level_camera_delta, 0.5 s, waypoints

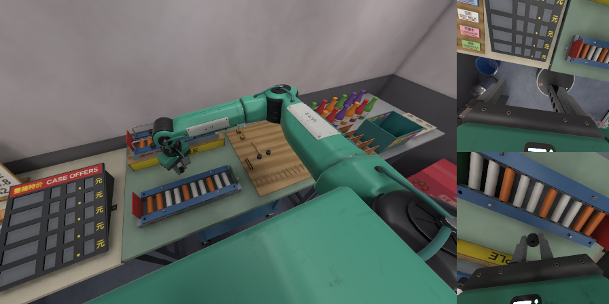R -196 533 353, 0 100 0, -59 0 -81, 24. L -493 302 45, 0 100 0, 93 0 38, 110. Base. Head -22 50. Camera 1475, 0 77 64, 100 0 0

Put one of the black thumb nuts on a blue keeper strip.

R440503459500458500490 L500500500 B500500500 E500500
